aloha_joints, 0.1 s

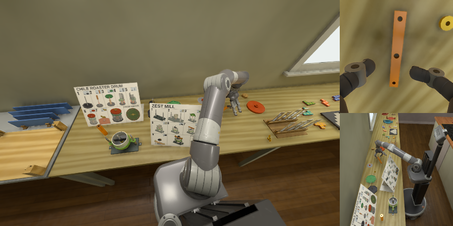R joints 29 65 -41 61 17 79 72, 535 -529 79, -1 1 -100, -95 -32 0, 53, tips 0 -46 172, 30 124 157, 0 30 160, -30 124 157. Torso joints 861. Base. Head -16 52. Camera 13 135 826, 60 -17 -78, -28 -96 0
[0.502, 1.137, -0.708, 1.060, 0.302, 1.385, 1.250, 0.35, 0.000, -0.046, 0.172, 0.030, 0.124, 0.157, 0.000, 0.030, 0.160, -0.030, 0.124, 0.157, 0.861, 0.000, 0.000, 0.000, -0.282, 0.900]

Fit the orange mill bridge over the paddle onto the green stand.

[0.504, 1.148, -0.713, 1.058, 0.321, 1.366, 1.284, 0.26, 0.000, -0.034, 0.158, 0.030, 0.124, 0.157, 0.000, 0.028, 0.160, -0.030, 0.124, 0.157, 0.861, 0.000, 0.000, 0.000, -0.280, 0.899]
